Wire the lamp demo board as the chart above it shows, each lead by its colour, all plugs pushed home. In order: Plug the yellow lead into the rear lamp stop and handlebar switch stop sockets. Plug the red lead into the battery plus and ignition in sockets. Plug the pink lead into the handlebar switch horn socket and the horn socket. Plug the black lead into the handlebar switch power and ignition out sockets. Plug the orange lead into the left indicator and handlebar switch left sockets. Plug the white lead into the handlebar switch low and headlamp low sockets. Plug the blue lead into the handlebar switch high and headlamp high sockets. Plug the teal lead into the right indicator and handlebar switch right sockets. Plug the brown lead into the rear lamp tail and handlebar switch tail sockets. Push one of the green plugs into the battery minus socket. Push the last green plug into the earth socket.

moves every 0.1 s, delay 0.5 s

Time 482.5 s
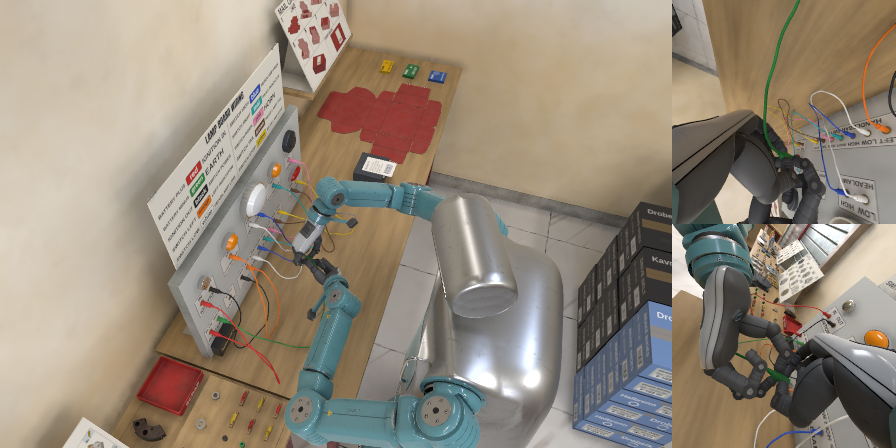C550 R479783451500600500425500433000t517536605i519557607m506545562e556763493 L481780451431494572452429448000t518465606i519443608m506456565e487765336

Rt500493500i499508500m500499504
Ri499508500m500498507
Ri499505500m500499508
Rt501499501i500501500m500500507
Rm500500505
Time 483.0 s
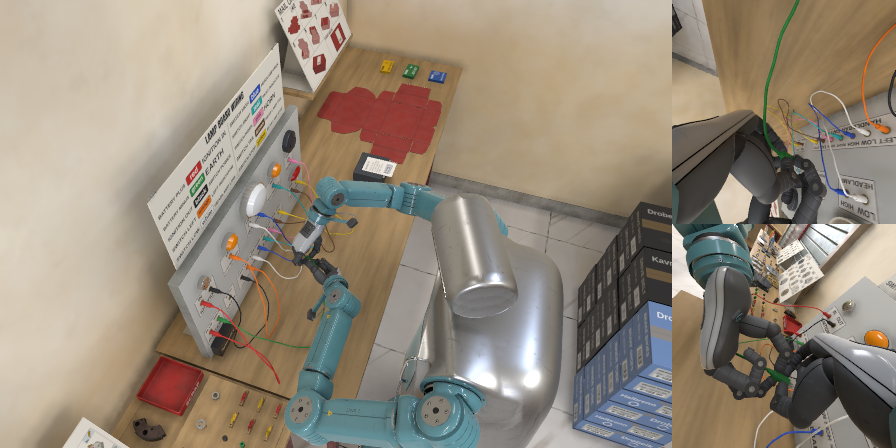C550 R479783451500600500425500433004t517534606i518559607m506545562e556763493 L481780451431494572452429448000t518465606i519443608m506456563e487765336

hold
R500493500
R500481500m500500501
R499477504500504500500
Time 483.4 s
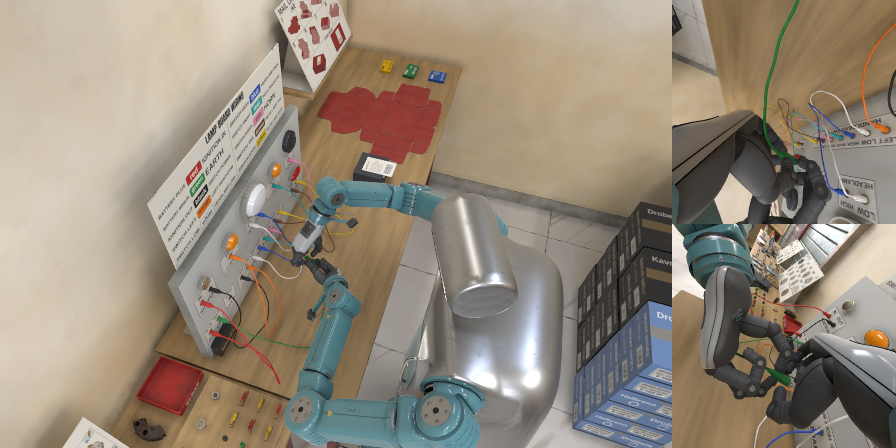C550 R479783451500600500425500433013t517527606i517567607m506543570e556763493 L481780451431494572452429448001t518465606i519443608m506455563e487765336

R497483511500512500500
R497497517500521500500 L498500493500499500500
R497514519500530500500 L494499479500497500500
R497524517500534500500 L488497464500494499500
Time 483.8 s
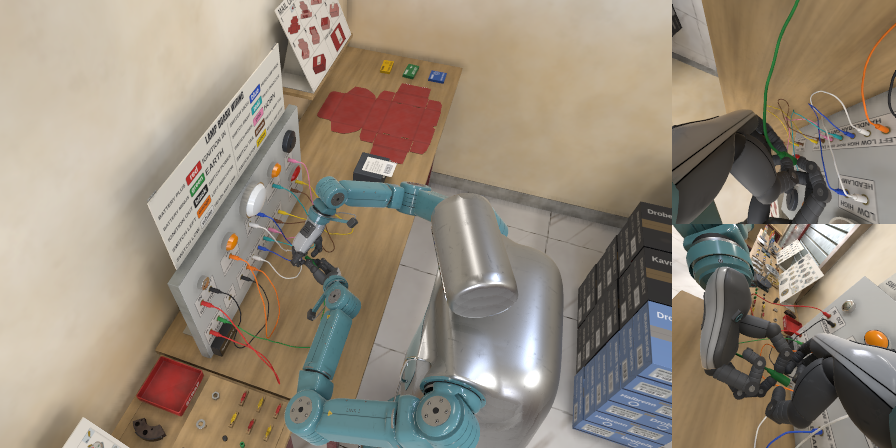C550 R479781452500600500425500433013t518528606i518566607m506543574e555761493 L481780451431494572452429448001t518465606i519443608m506455563e487765336

R497523514500531500500 L483496452499490499500
R498516509500522500500 L476502451498488498500
R499508504500511501500 L467513457499488498500
L460526473499488498500
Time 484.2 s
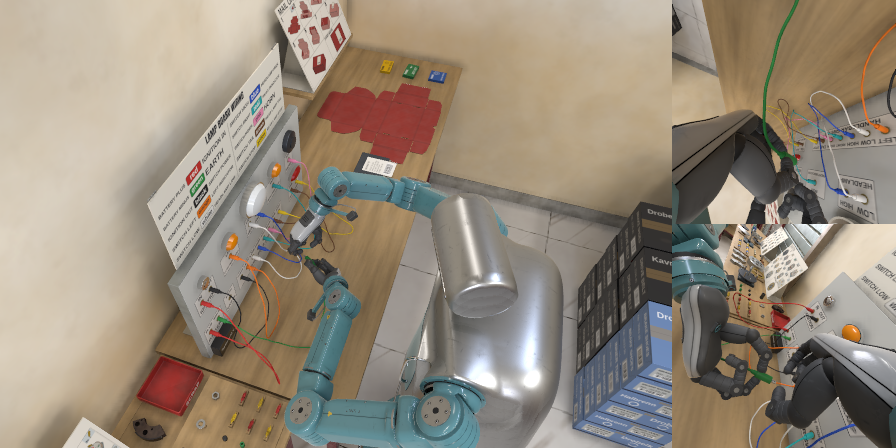C550 R478776457500600500412500452013t518528607i518566607m506543574e558761495 L480780449430494571452429448001t518465606i519443608m506455563e486766333

R500500501501500500500 L457537493499488498500
L456542508499488499500
L456543515499488499500
L456538516499490498500
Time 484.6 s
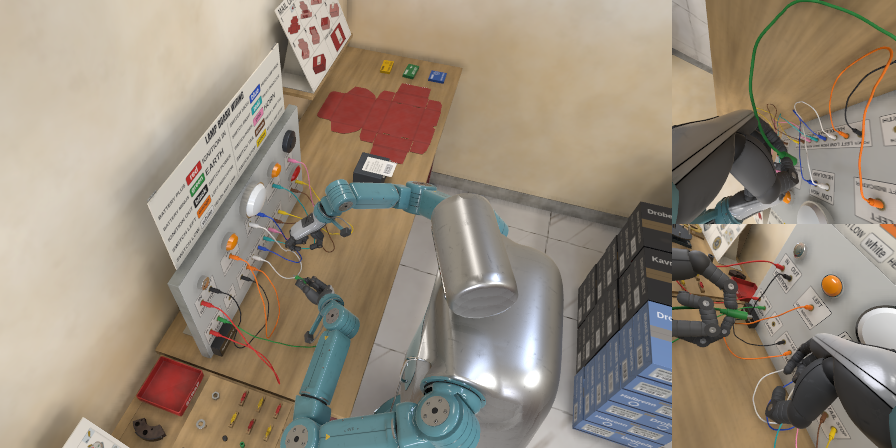C550 R477785462500600500401500490013t518528607i518566607m506543574e561765494 L471780429421497561459429443001t518465606i519443608m506455563e486767316

L456530516499493498500
L461519514500496499500t502481488i504520486
L469509512
L480503508
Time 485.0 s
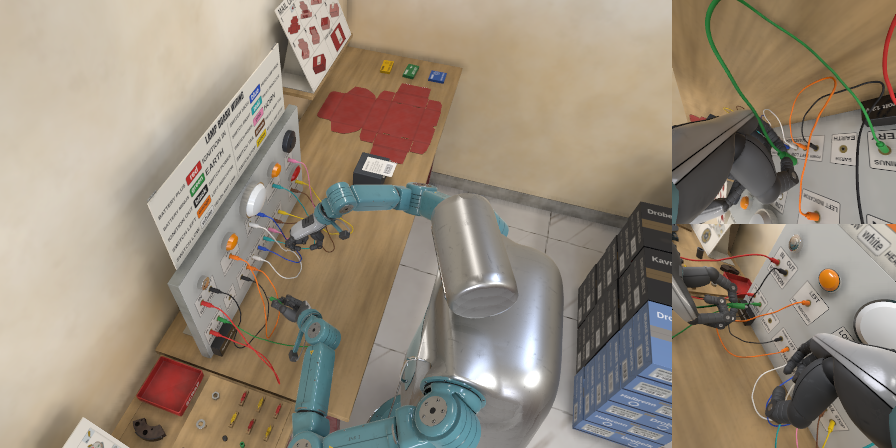C550 R477785462500600500400500491013t518528607i518566607m506543574e561764494 L452796426411499546468429437001t518465606i518443608m506455562e490773322

L491500503
hold
hold
hold
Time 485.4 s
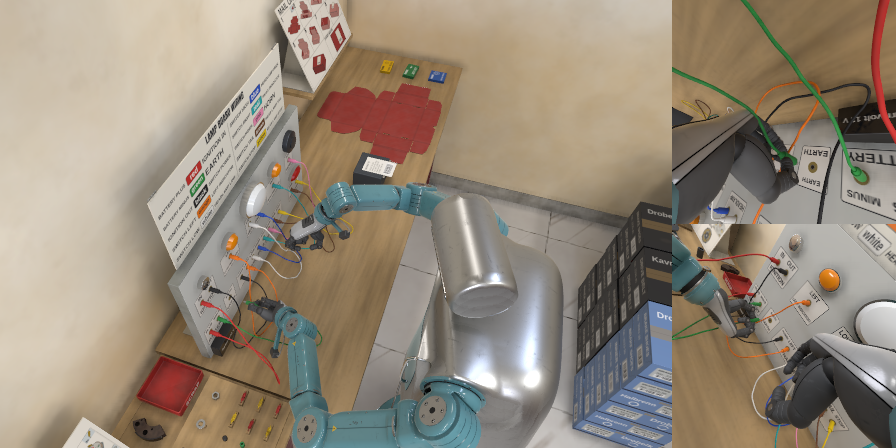C550 R477785462500600500400500490013t518528607i518566607m506543574e561764494 L434808432407501537473430434000t518465606i519443609m506455563e491772334

L497501503499501500500
L494501505499502499500
L494500504
L494500503500501500500
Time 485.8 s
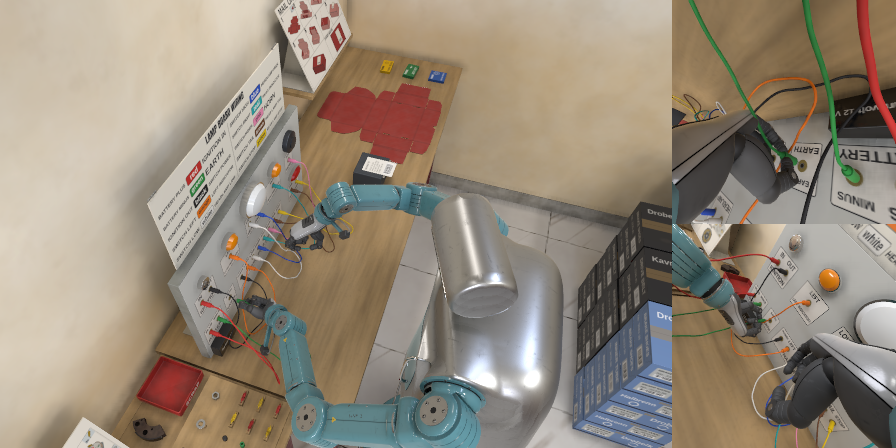C550 R477785462500600500400500490013t518528607i518566607m506543574e561764494 L431808433407501538472430434000t518465606i519443609m506455563e490771335

L495500502
L496500502
L496500502
L495501501
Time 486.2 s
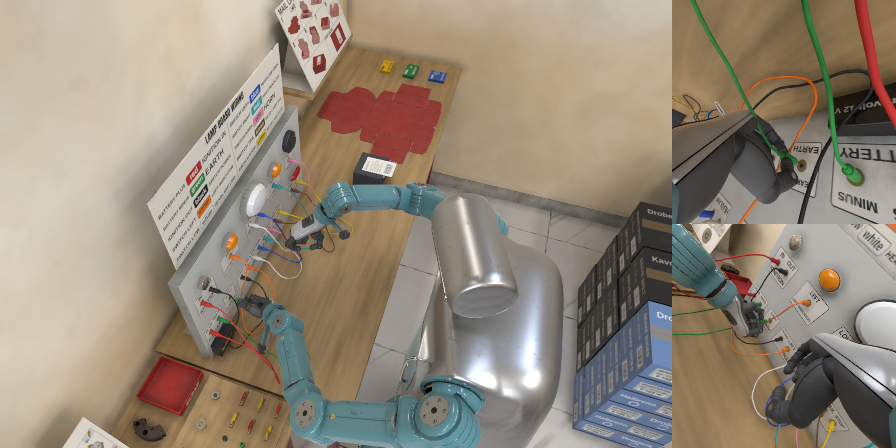C550 R477785462500600500400500490013t518528607i518566607m506543574e561764494 L429808435408502539471429435000t518465606i519443609m506455562e489769337

L494501501
L493500502
L492500502
L491500501
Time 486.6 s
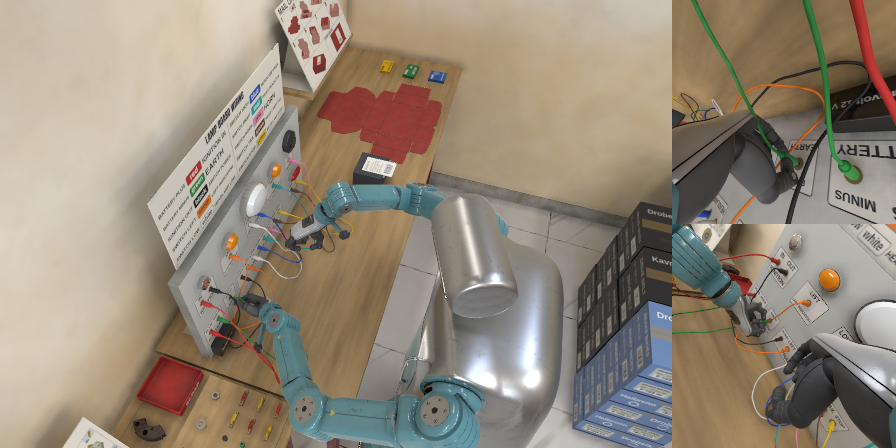C550 R477785462500600500400500490013t518528607i518566607m506543574e561764494 L427808435408502540471429436001t518465606i519443609m506455563e489768339

L490500501
L489500502
L488500502
L490500502
